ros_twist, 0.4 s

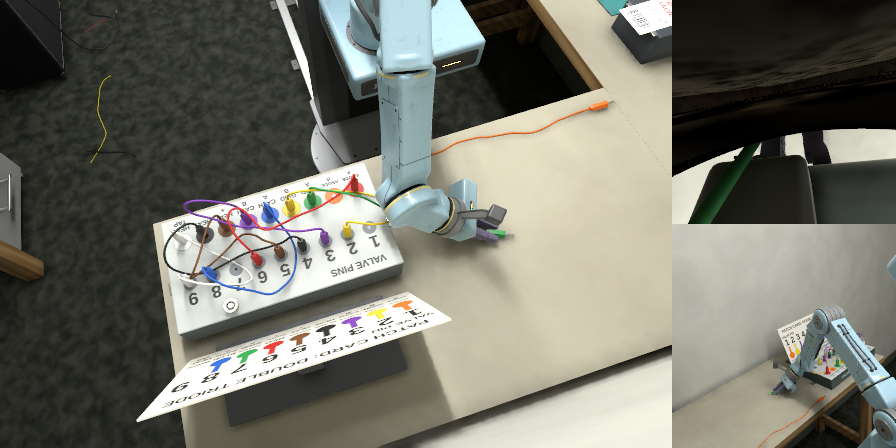R 633 1 14, 35 75 -56, -90 43 1, 14. Camera 871 -313 780, -42 7 -91, 30 95 -7

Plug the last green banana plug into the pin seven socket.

twist: {linear: {x: 0.000, y: 0.000, z: 0.015}, angular: {x: 0.00, y: -0.03, z: 0.00}}
gripper: {position: 0.000}
